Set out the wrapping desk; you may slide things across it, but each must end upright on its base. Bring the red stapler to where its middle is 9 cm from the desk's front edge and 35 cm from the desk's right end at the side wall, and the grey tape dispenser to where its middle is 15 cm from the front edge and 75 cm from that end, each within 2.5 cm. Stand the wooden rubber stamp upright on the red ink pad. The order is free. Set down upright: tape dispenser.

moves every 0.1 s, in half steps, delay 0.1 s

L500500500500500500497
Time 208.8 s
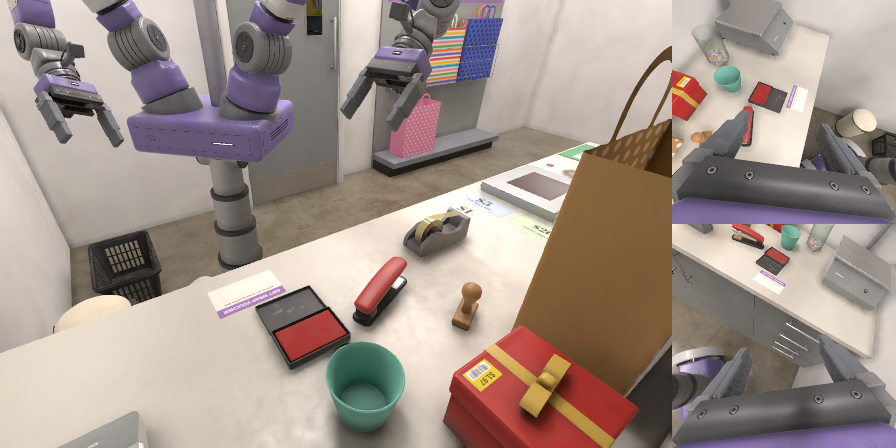C533 R382561418552568448464462415094e342456485 L515544400448568448431502572094e499462472

L507506493500496500500
L518518484503488500491
L533532471506480500500
L547544459507472498484
L554552452508466497500
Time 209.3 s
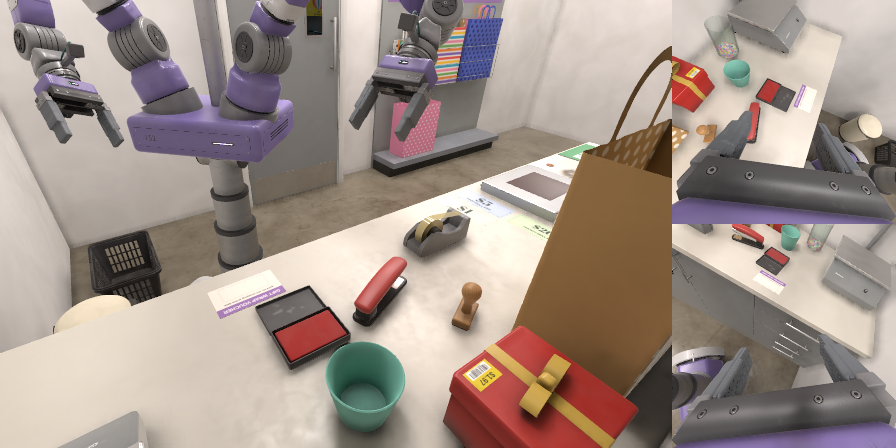C533 R382561418552568448464462415094e342456485 L523551393458570443420500559078e502465469

L555552451508464497494
L557552452508466497500
L557552452508466497494
L558552451508464497500
L558552451508464497494
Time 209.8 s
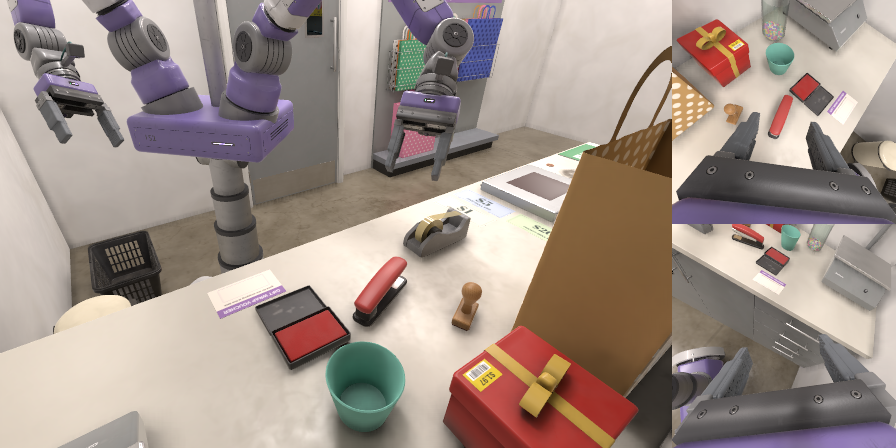C533 R382561418552568448464462415094e342456485 L536564382476575439406498534066e507475459

L557552452508464497500
L555552453508464497489
L557552455507466496500
L556550456507466496500
L549544461506470497500
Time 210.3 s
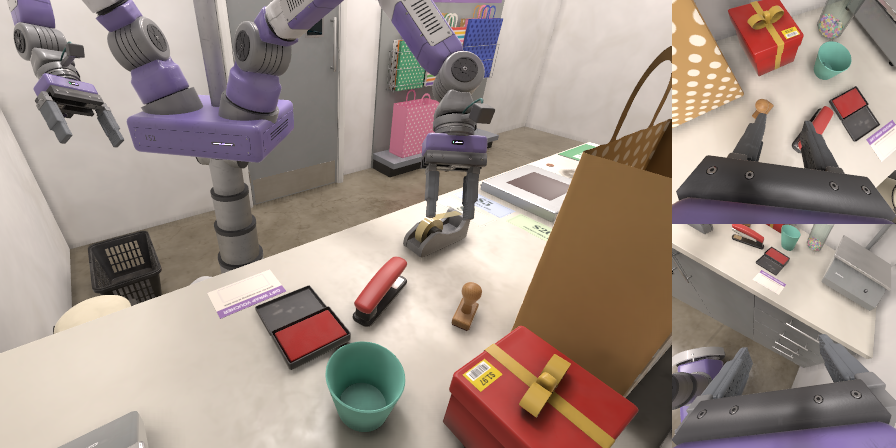C533 R382561418552568448464462415094e342456485 L552579368499581441400499500049e508488447

L539536468506476497500
L529526478504482498500
L518516484504488498500
L511508491501492499500
hold
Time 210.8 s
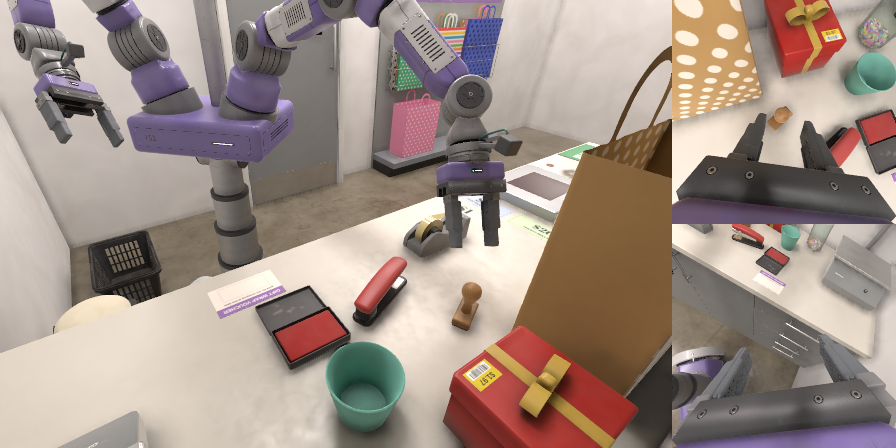C533 R382561418552568448464462415094e342456485 L558584364506583444401500488049e507496440

hold
hold
L501504499
L503524491
L502548483
L502568474
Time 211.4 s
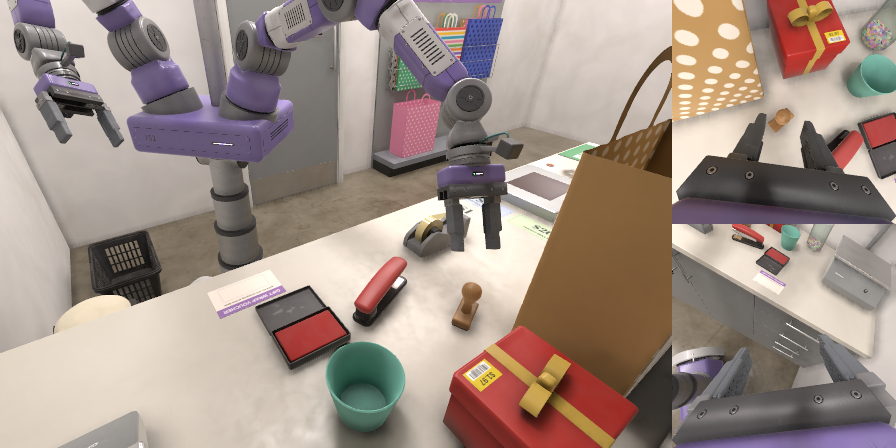C533 R382561418552568448464462415094e342456485 L558587363507582444401500488049e508501438

L502576469
L502566472
L504550479500500500494
L502536486
L500528489
